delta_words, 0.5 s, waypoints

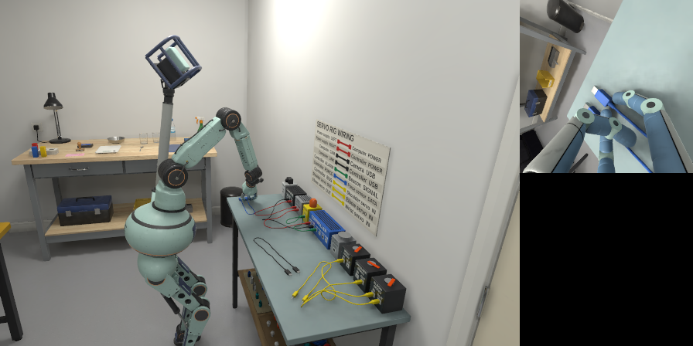R -53 771 1834, -14 80 58, 19 60 -78, 28, tips 0 28 103, 17 9 146, -17 9 147. Base. Camera 795, 1 32 95, 100 -3 0

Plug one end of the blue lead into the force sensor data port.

R down 8 tipaway 0 open 1t500500500i501499500m500501500
